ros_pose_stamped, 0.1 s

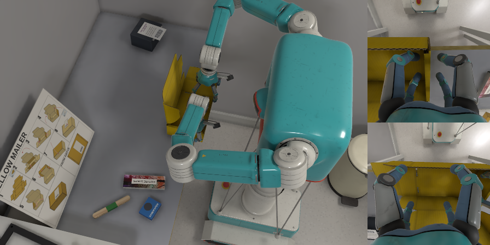R 348 -159 914, 0 0 -100, 70 71 0, 106, tips 0 -60 123, 60 0 123, 0 59 123, -59 0 123. L 368 23 853, 7 1 -100, -69 72 -4, 50, tips 0 32 123, 32 0 123, 0 -32 123, -32 0 123. Base. Camera 247 824 2283, 10 -51 -86, -98 -22 2
right_pose: {position: {x: 0.3483, y: -0.1588, z: 0.9138}, orientation: {x: 0.380, y: 0.925, z: 0.003, w: 0.000}}
right_gripper: {position: 0.1057}
right_thumb: {thumb_x: 0.0000, thumb_y: -0.0597, thumb_z: 0.1233}
right_index: {index_x: 0.0598, index_y: 0.0000, index_z: 0.1232}
right_middle: {middle_x: 0.0000, middle_y: 0.0594, middle_z: 0.1230}
right_ring: {ring_x: -0.0593, ring_y: 0.0000, ring_z: 0.1235}
left_pose: {position: {x: 0.3684, y: 0.0232, z: 0.8529}, orientation: {x: -0.371, y: 0.928, z: -0.010, w: 0.033}}
left_gripper: {position: 0.0499}
left_thumb: {thumb_x: 0.0000, thumb_y: 0.0316, thumb_z: 0.1233}
left_index: {index_x: 0.0319, index_y: 0.0000, index_z: 0.1232}
left_middle: {middle_x: 0.0000, middle_y: -0.0318, middle_z: 0.1234}
left_ring: {ring_x: -0.0315, ring_y: 0.0000, ring_z: 0.1233}
base: {forward: 0.0000, left: 0.0000, turn_left: 0.000}

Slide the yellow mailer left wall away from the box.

right_pose: {position: {x: 0.3482, y: -0.1587, z: 0.9137}, orientation: {x: 0.380, y: 0.925, z: 0.002, w: 0.000}}
right_gripper: {position: 0.1062}
right_thumb: {thumb_x: 0.0000, thumb_y: -0.0595, thumb_z: 0.1237}
right_index: {index_x: 0.0602, index_y: 0.0000, index_z: 0.1232}
right_middle: {middle_x: 0.0000, middle_y: 0.0594, middle_z: 0.1233}
right_ring: {ring_x: -0.0597, ring_y: 0.0000, ring_z: 0.1234}
left_pose: {position: {x: 0.3684, y: 0.0235, z: 0.8530}, orientation: {x: -0.371, y: 0.928, z: -0.010, w: 0.033}}
left_gripper: {position: 0.0406}
left_thumb: {thumb_x: 0.0000, thumb_y: 0.0266, thumb_z: 0.1233}
left_index: {index_x: 0.0269, index_y: 0.0000, index_z: 0.1232}
left_middle: {middle_x: 0.0000, middle_y: -0.0270, middle_z: 0.1234}
left_ring: {ring_x: -0.0265, ring_y: 0.0000, ring_z: 0.1233}
